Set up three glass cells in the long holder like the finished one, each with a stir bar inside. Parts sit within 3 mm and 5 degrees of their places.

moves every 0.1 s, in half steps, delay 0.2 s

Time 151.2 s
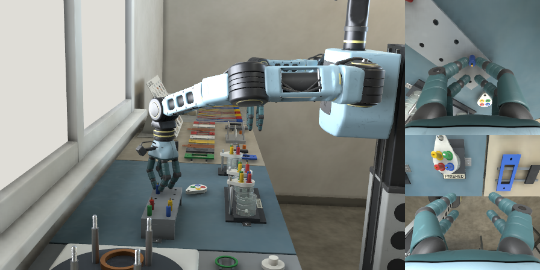C513 R552584681500600500503500600054t518465631i519535631m481536631r481465631e622531711 L474607569500600500432500574009t519511631i519487631m481489630r481511630e527528519

L502440498
L502414498
L506400501
L526396513e505444491
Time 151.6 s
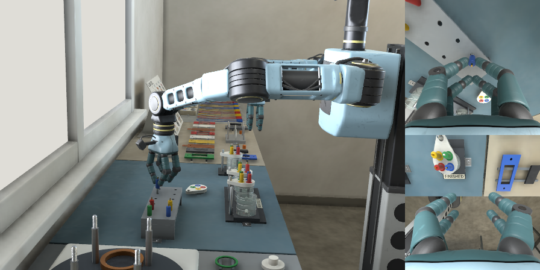C513 R552584681500600500503500600054t518465631i519535631m481536631r481465631e622531711 L474601569500600500432500574008t519511631i519487631m481493629r481507629e527526518

L551400531e509438491
L586418553
L612436571
L627450583
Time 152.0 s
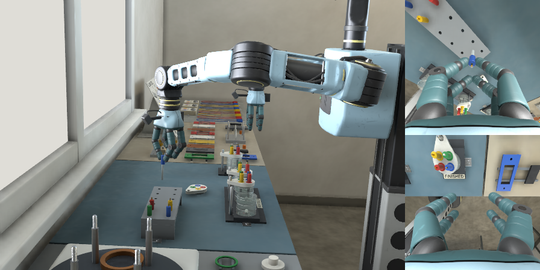C513 R552584681500600500503500600054t518465631i519535631m481536631r481465631e622530711 L479584573499600500432499574008t519511631i519487631m481493629r481507629e528516515

L634460587
L636464589
L638470588
L640474590
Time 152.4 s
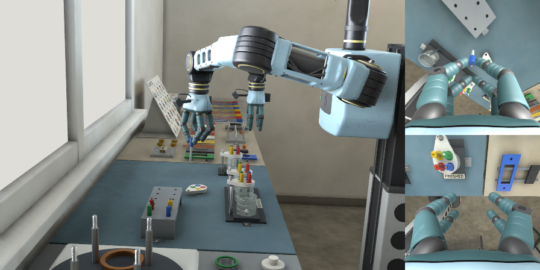C513 R552584681500600500503500600054t518465631i519535631m481536631r481465631e622530711 L500575587499600500432499574007t519511631i519488631m481493629r481507629e529508516

L640478590
L640484590
L636498587e515482589
L612538571
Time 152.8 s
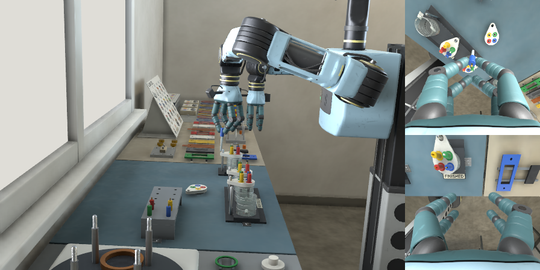C513 R552584681500600500503500600054t518465631i519535631m481536631r481465631e622530711 L523571603499600499432500574007t519511631i519488631m481493629r481507629e530503526

L582578552
L547600527
L521596510
L508564501
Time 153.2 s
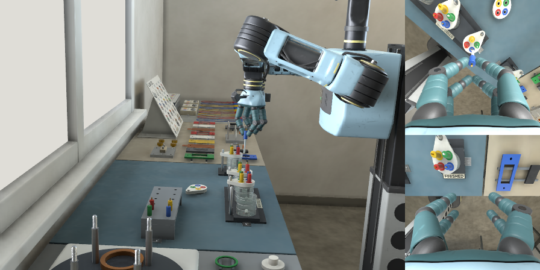C513 R552584681500600500503500600054t518465631i519535631m481536631r481465631e622530711 L541578615499600499432500574007t519511631i519488631m481493629r481507629e532503540

hold
L504508498
hold
hold
